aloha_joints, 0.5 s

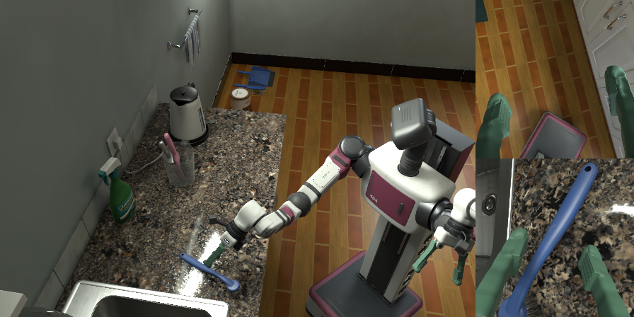R joints 72 6 55 -4 -87 -100, 708 -190 59, 63 -14 -76, -72 -46 -52, 56. L joints 40 135 124 -60 80 83, 296 296 221, 53 20 -83, 67 -70 26, 100. Torso joints 636. Camera 1074 492 1243, -41 -59 -69, -82 58 -1
[0.696, 2.356, 2.168, -1.040, 1.399, 1.456, 1.00, 1.249, 0.101, 0.956, -0.073, -1.514, -1.754, 0.56, 0.636]

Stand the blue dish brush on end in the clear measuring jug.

[0.692, 2.358, 2.168, -1.040, 1.395, 1.455, 1.00, 1.284, 0.109, 0.751, -0.060, -1.341, -1.748, 0.56, 0.636]
